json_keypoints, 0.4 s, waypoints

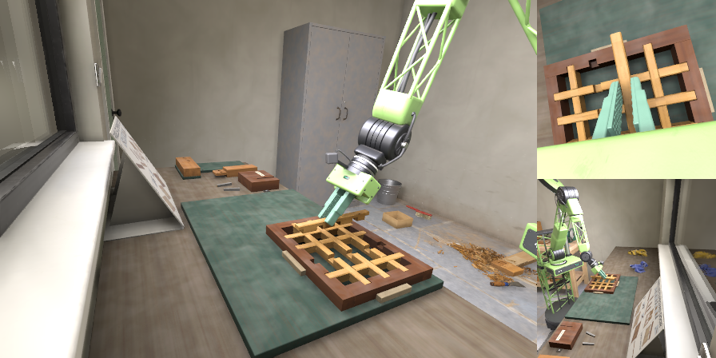R 757 23 88, 53 30 -79, 49 -87 0, 14. Base. Camera 859 613 365, 5 -96 -29, -100 -6 5
{"arm": {"points": [693.3, -13.1, 182.6, 748.6, 38.3, 87.8, 765.6, 8.3, 87.7]}, "base": [0.0, 0.0, 0.000]}

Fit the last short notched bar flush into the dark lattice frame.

{"arm": {"points": [660.9, 36.7, 165.4, 718.9, 82.1, 70.2, 728.9, 64.6, 70.1]}}
